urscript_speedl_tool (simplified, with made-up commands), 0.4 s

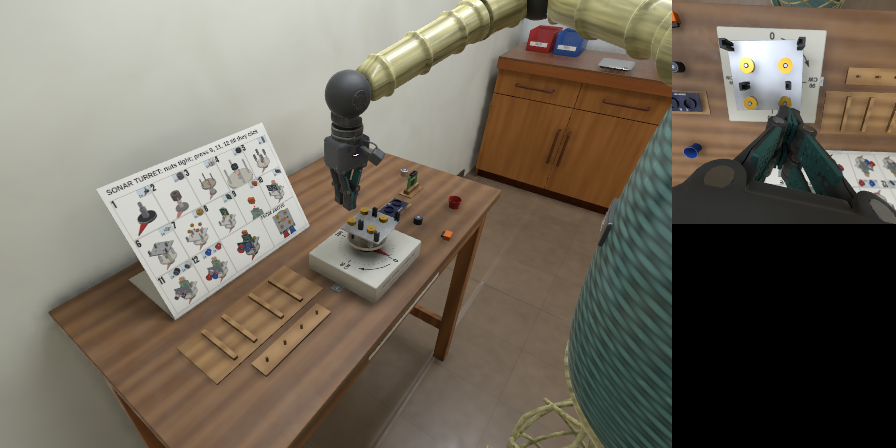R 21 467 728, -1 100 0, -80 -1 -60, 0. Base. Camera 648, 0 59 81, 100 0 0

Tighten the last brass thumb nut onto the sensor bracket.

speedl(in_tool([0.017, 0.021, 0.012, -0.01, 0.01, -1.65]), a=5)
rq_move(255)
set_base([0.000, 0.000, 0.000])
